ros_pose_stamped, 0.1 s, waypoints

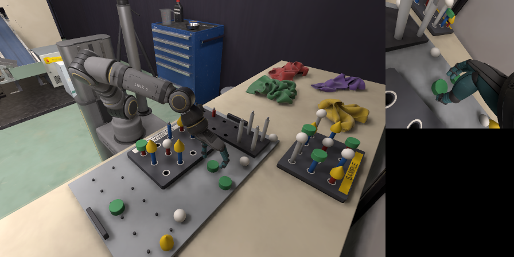R 532 52 52, 0 0 -100, 99 17 0, 51, tips 13 8 105, 20 71 105, 5 71 105. Base. Camera 799 -297 514, -57 55 -61, 70 71 -1
pose: {position: {x: 0.5321, y: 0.0517, z: 0.0515}, orientation: {x: -0.643, y: -0.766, z: 0.001, w: 0.002}}
gripper: {position: 0.0506}
thumb: {thumb_x: 0.0125, thumb_y: 0.0077, thumb_z: 0.1046}
index: {index_x: 0.0196, index_y: 0.0707, index_z: 0.1051}
middle: {middle_x: 0.0055, middle_y: 0.0711, middle_z: 0.1052}
base: {forward: 0.0000, left: 0.0000, turn_left: 0.000}

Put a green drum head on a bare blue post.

pose: {position: {x: 0.5321, y: 0.0515, z: 0.0484}, orientation: {x: -0.646, y: -0.763, z: 0.004, w: 0.001}}
gripper: {position: 0.0510}
thumb: {thumb_x: 0.0126, thumb_y: 0.0080, thumb_z: 0.1046}
index: {index_x: 0.0195, index_y: 0.0709, index_z: 0.1051}
middle: {middle_x: 0.0054, middle_y: 0.0710, middle_z: 0.1052}
base: {forward: 0.0008, left: 0.0003, turn_left: 0.000}
